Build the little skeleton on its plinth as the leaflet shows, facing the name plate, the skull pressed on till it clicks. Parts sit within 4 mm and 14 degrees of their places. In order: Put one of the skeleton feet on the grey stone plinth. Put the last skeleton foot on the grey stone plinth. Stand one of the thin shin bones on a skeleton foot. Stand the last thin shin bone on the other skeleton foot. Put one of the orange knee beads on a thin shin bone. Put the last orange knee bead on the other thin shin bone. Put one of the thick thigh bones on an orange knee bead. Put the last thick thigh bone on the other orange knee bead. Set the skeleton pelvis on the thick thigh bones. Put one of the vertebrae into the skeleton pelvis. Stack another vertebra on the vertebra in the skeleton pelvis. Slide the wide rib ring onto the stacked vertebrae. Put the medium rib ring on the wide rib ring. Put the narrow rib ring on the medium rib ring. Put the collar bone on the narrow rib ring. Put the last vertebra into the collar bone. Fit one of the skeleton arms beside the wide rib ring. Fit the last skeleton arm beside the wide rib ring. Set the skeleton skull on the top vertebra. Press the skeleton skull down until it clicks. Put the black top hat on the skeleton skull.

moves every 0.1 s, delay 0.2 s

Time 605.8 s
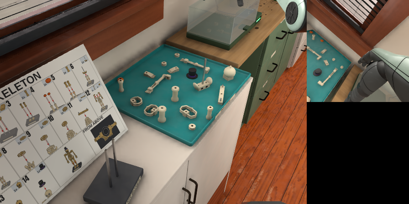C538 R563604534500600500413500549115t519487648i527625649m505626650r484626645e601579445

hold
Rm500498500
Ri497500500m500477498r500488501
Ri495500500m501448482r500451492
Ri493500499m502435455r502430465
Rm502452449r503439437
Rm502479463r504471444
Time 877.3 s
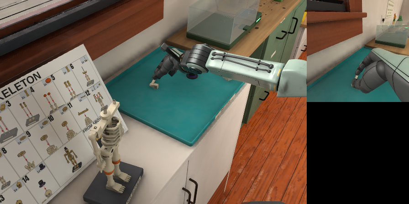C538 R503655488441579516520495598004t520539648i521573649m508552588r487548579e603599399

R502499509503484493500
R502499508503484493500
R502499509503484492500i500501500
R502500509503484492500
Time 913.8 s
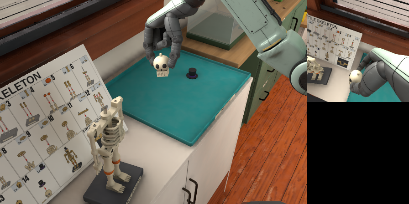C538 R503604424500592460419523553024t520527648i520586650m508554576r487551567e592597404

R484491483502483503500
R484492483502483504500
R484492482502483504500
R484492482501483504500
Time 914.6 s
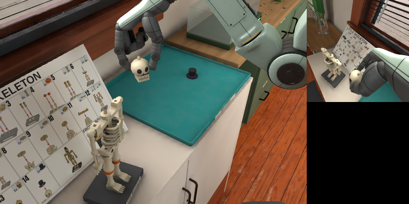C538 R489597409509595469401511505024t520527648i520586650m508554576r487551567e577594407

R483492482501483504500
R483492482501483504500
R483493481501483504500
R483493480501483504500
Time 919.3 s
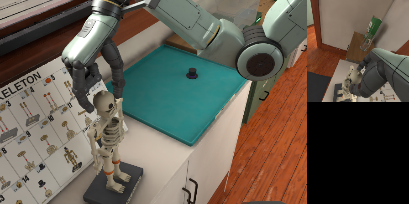C538 R473598377517597482425501434034t520520649i520593650m508553579r487550570e557586403

R499494501m500499506
R499491502
R498489502m500500502r500500501
R498489502r500500501
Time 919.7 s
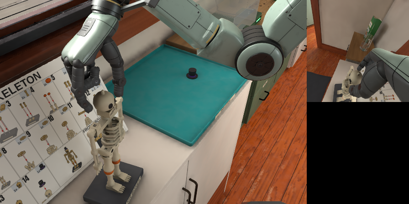C538 R473596377517597482425501434035t519519649i519593650m508552588r487548579e556585403

R498491502
R499495502
R500498501
hold
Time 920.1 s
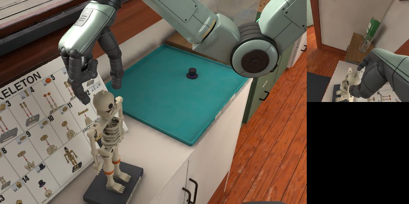C538 R472592378517597482425501434035t519519649i519593650m508553589r487548580e554584403

hold
R500498500501500501500t500504500i500497500
R500495499504500503500t500507500i500493500
R501492498506500506500t500510500i501490500
R503490496508500508500t500511500i501489500
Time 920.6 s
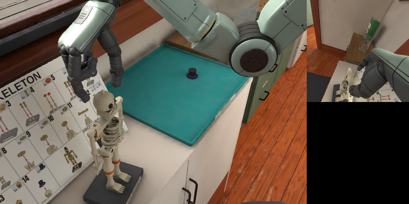C538 R472591378516597483425501434033t519520649i519592650m508553589r487548580e554584403

R504490495508500508500t500510500i501489500
R504491495508500507500t500510500i501489500
R503496496506500505500i500496500
R501500497504500503500t501511497i502489497m500500499r500500499
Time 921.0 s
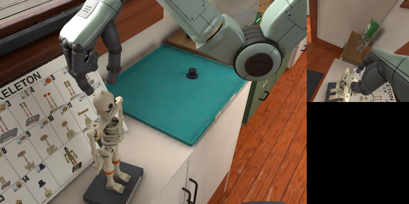C538 R473587377504600495424500435014t519533649i520579650m508553589r487548580e556585400

Rt500499500i500499500m500500501r500501500
Rt500501501i500498501r500500501
Rt500504499i500497499m499500500r500500499
R501500500t503527490i505475490m500500497r500500497
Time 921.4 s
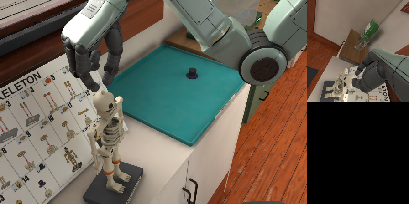C538 R473586376500600500424500435003t520540648i521571649m508553589r487549579e557586398

Rt500501500i500500501m499500500r500499500
Rt500507498i500494498m500500499r500500499
Rt499492503i496509503m500500502r500500502
Ri498506501
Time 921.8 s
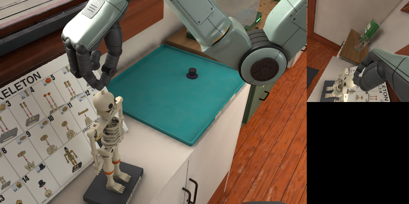C538 R473586376500600500424500435000t520547646i524565649m508552588r487548578e557586398

Ri499507502
hold
hold
R500505501
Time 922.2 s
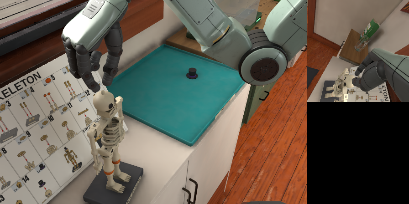C538 R473586376500600500424500435001t519541649i521571650m508553590r487548580e557586398

R500509501
R500510500
R499508500
R500508500
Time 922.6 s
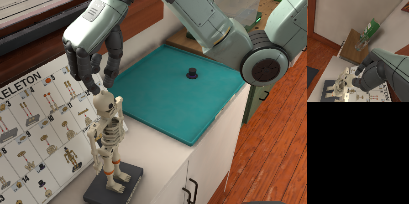C538 R474589377500600500424500435002t520541649i521571650m508553590r487548580e559587398

R500509500
R500510500
R500514500500500500500
R500517500
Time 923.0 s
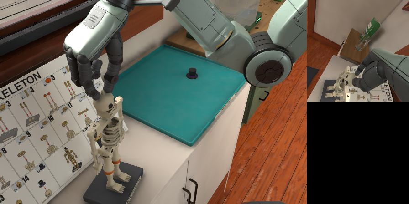C538 R473591377500600500424500435001t519542648i521571650m508553590r487548580e560587398

R500519500
R499519500
hold
Rt501503500i501496499m500500499
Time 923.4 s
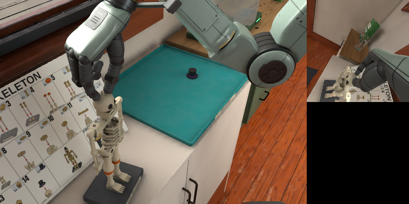C538 R473592377498600500424499435002t519542648i521572650m508553590r487548580e561588398

Rt501505499i501494498m500500497r500500497
Rm500499496
R500515500m500500496r500500496
R499510500m500500497r500501497
R499503500
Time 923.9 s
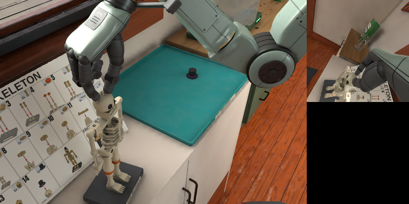C538 R474592377499600500424499435002t519542648i521573650m508552586r487548577e561588398

R500497500
R500494500
R500492500r500500501
R501494500t500503499i500498500
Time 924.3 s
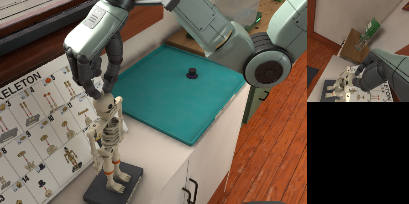C538 R473591376500600500424500435000t520545648i522568649m508553584r487549575e559587398

Rr500499500
Rt500502499i500498499m500500499r500500499
R499500500t500494502i499505502m500500503r500499504
Rm500500503
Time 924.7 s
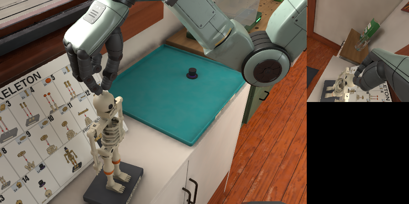C538 R473589376500600500424500435000t520547647i522566648m508553584r487549575e559587398

hold
Rt499494500i499506500m500500503
Rt500492500i499508500r500500501
Rt500489500i499511500
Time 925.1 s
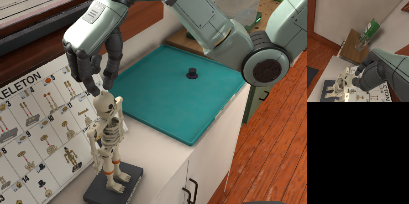C538 R473589376500600500424500435002t520541649i521571650m508553588r487548579e559587398

Rt500489500i498511500
Rt500488500i499511500
Rt500489500i499511500
Rt500491500i500508500
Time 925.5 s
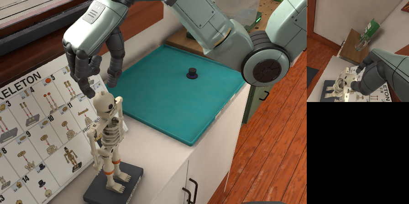C538 R473589376500600500424500435022t519528649i520585650m508553589r487548580e559587398

Rt500495500
hold
hold
hold
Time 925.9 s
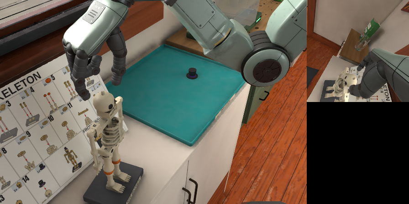C538 R473589376500600500424500435034t519520649i520592650m508553589r487548580e559587398

hold
R500503500
R500508500
R501513500
R501515500
R500514500
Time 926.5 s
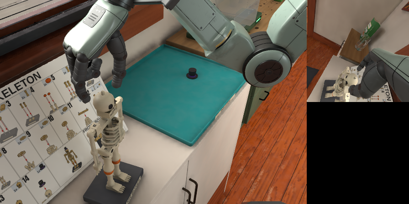C538 R473592376500600500424500434034t519520649i520592650m508553589r487548580e561588398

R500512500
R500508500
hold
hold
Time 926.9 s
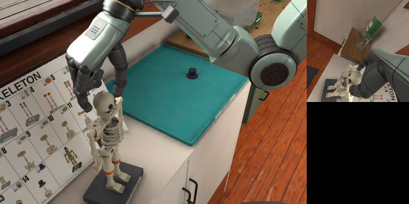C538 R473597376500600500424500434034t519520649i520592650m508553589r487548580e563589398

hold
Rt500505500i500496500
Rt500506500i500495500
Rt500506500i500494500
Rt500504500i500494500
Rt500504500i500494500
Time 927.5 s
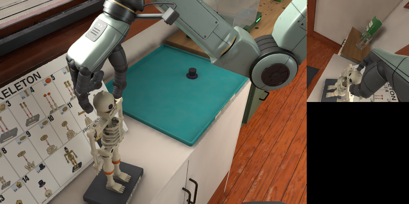C538 R473597376500600500424500435028t519524649i520589650m508552589r487548580e563589398

Rt500501500i500497499
Rt501506499i501494499m500500498r500500498
Rt501510498i501490498m500500496r500500496
Rt501512498i501489498
R500498500t501513498i501488498m500500496r500500496
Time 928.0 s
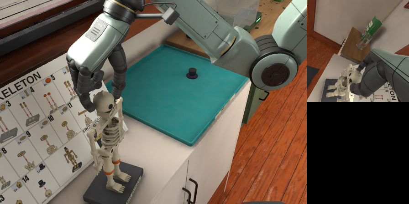C538 R473597376500600500424500435025t519525649i520586650m508553588r487548579e563589398

Rm500500496r500500497
R500497500m500500496r500500497
Rm500500496r500500497
hold
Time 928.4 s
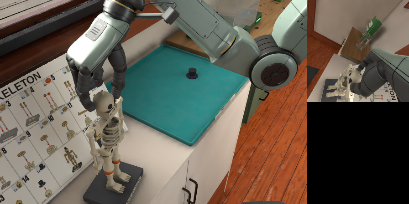C538 R473597376500600500424500435024t520526649i519585650m508553583r487548574e563589398

Rm500500496r500501497
hold
Rm500501497r500501497
R500500500
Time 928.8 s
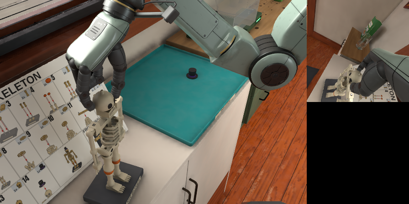C538 R473597376500600500424500435024t520526649i519585650m508553579r487549571e563589398

R500502500m500501498r500501498
hold
hold
Rt500509498i501491498r500501500
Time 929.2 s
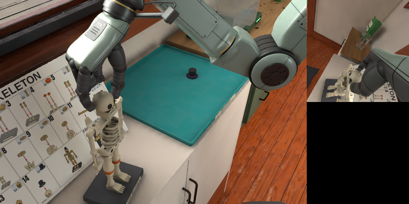C538 R473597376500600500424500435024t520526649i519585650m508554576r487550568e563589398

R500500500t500503500i500497500
Rt500499500i500501500r500499500
Rr500499500
Ri500501500
Rt500499500i500501500
Rt500497500i500503500
Rt500493500i500507500m500499504r500499504
Ri500506500m500498508r500499506
Rt500497500i500503500m500498509r500499509
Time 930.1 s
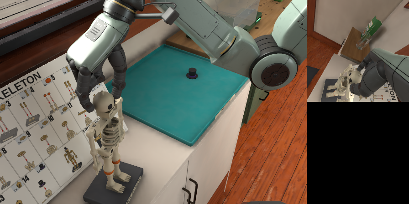C538 R473597376500600500424500435029t519523649i519589650m508554575r487550568e563589398

Rm500499508r500499507
Rt500501500m500501506r500500505
R500499501m500501504r500500503
R500495501m500501503
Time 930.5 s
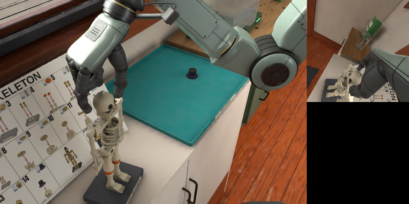C538 R473597376500600500424500435035t519518649i519593650m508551586r487548577e563589398

R500490500
R500485500
R500482500
R500484500
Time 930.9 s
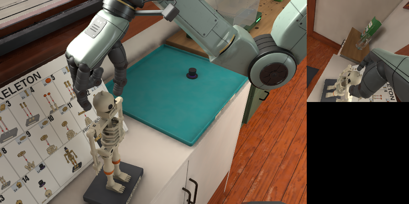C538 R473594377500600500424500435035t519519649i519593650m508553589r487548579e561588398

R500489500
hold
R500498500
hold
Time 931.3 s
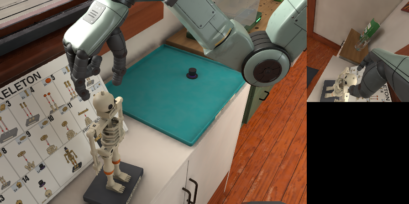C538 R473588377500600500424500435035t519519649i519593650m508553589r487548579e558587398

hold
R503498505t500502500i500497500
R506496512t500505500i500494500
R511499522499501499500t500505500i500493500
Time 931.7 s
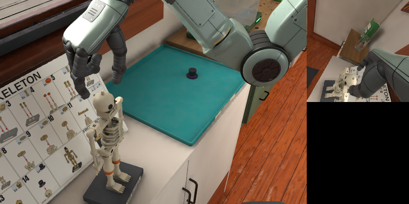C538 R473588377500600500424500434035t519519649i519593650m508553590r487548579e558587399

R516504532t500505500
R520510540499501499500t500503499i500494499
R522515544499502499500t500502500i500499500
R523517545
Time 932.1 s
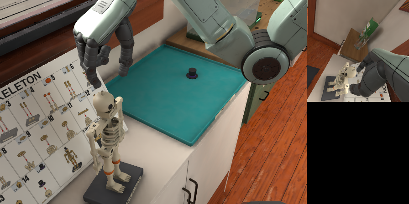C538 R479589388500600499424500435026t519524649i520586650m508553589r487548579e563589404

R523518545500502499500i500502500
R523519545499502499500
R523520545499501499500
R522520545500501498500
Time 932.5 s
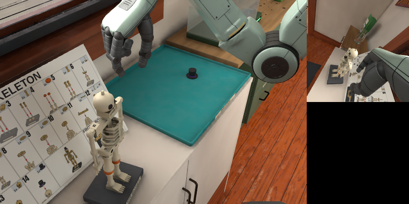C538 R489596408501600497422499438025t520526649i520586650m508553590r487548579e574592410

R522521545500502498500
R522521544500502499500
R522522544500502499500
R522522544500502498500
